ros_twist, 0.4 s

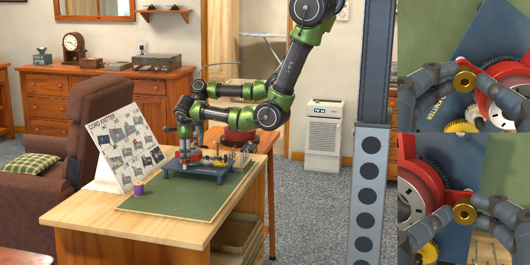R 588 -96 118, -2 11 -99, 19 -98 -11, 18, tips 0 -19 145, 12 16 146, -12 16 147. L 588 55 119, 5 -9 -99, 44 -89 11, 18, tips 0 20 145, 12 -14 146, -12 -15 146. Base. Camera -162 1936 795, 33 -90 -28, -94 -34 -1

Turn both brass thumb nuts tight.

right_twist: {linear: {x: 0.000, y: -0.001, z: 0.000}, angular: {x: -0.01, y: 0.01, z: -1.99}}
right_gripper: {position: 0.003}
right_thumb: {thumb_x: 0.000, thumb_y: 0.003, thumb_z: 0.000}
right_index: {index_x: 0.000, index_y: 0.000, index_z: 0.000}
right_middle: {middle_x: 0.000, middle_y: 0.000, middle_z: 0.000}
left_twist: {linear: {x: -0.002, y: 0.000, z: -0.002}, angular: {x: 0.00, y: 0.00, z: -1.96}}
left_gripper: {position: 0.002}
left_thumb: {thumb_x: 0.000, thumb_y: -0.004, thumb_z: -0.002}
left_index: {index_x: 0.000, index_y: 0.000, index_z: 0.000}
left_middle: {middle_x: 0.000, middle_y: 0.000, middle_z: 0.000}
cmd_vel: {linear: {x: 0.000, y: 0.000}, angular: {z: 0.000}}
